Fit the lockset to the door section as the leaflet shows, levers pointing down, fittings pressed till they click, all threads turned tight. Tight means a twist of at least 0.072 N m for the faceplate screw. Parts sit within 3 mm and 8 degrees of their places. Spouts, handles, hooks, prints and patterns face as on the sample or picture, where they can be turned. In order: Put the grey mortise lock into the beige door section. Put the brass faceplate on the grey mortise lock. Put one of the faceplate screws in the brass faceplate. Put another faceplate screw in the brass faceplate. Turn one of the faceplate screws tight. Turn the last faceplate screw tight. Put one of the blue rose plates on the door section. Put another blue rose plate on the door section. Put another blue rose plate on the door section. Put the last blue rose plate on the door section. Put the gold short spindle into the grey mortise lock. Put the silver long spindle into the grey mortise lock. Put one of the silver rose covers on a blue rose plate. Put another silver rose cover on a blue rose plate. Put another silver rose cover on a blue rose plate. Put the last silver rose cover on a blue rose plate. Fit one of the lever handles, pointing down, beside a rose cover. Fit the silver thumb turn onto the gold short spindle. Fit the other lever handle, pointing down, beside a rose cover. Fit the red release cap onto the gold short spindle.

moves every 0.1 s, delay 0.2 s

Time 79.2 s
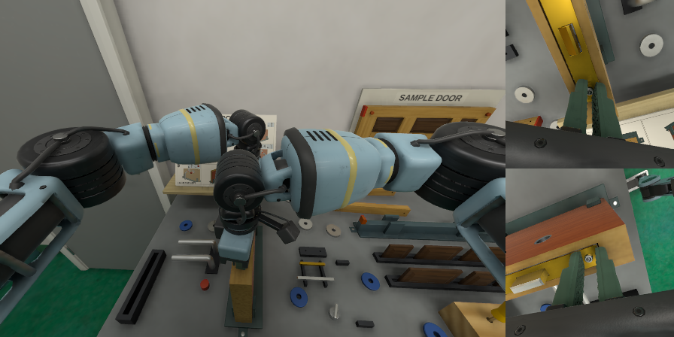C535 R495595302500600499485499401014e571534302 L497596353499600501420499560007e434538307 E502535

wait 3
R500501501
hold
hold
R500500501500524500486 L498504501500477500510
R500501501500547500500 L498504501500454500508
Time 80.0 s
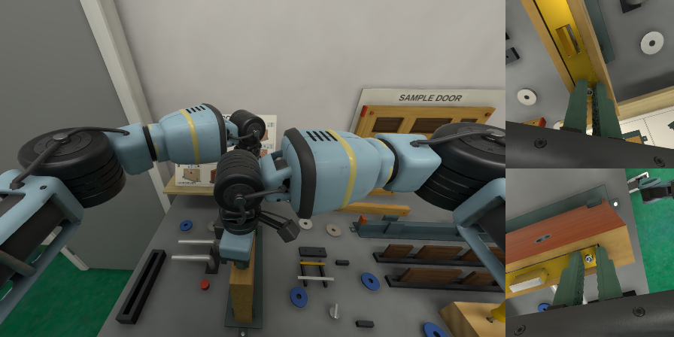C535 R495595302500600499485500401014e571535302 L497596353499600501421499561007e434538307 E502535

R500501500500556500500e500490498 L498504501500444500500
R500501500499557500500 L498504500499442499500
R500501500499558500500 L499504499499442499500
R500501501499558500500e499491498 L500504498499443500500
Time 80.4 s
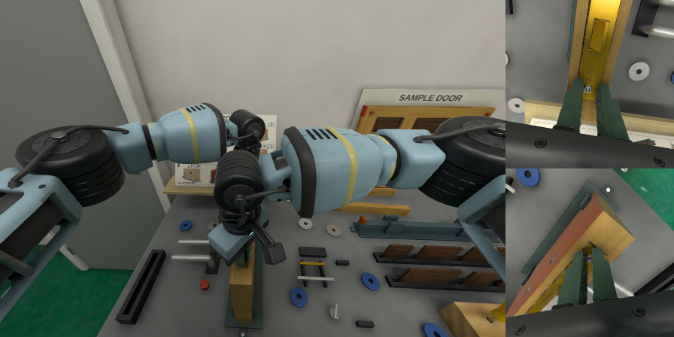C535 R495595302500600500428500431008e571532302 L496596353499600501400499500016e434538307 E502535

R500501501499558500500 L501504498499442500500
R500501501499558500500 L502504498499442499500
R500501501499559500500e499489497 L502504499499441499500e501495499
R501501501499560501500 L502504500500440499500
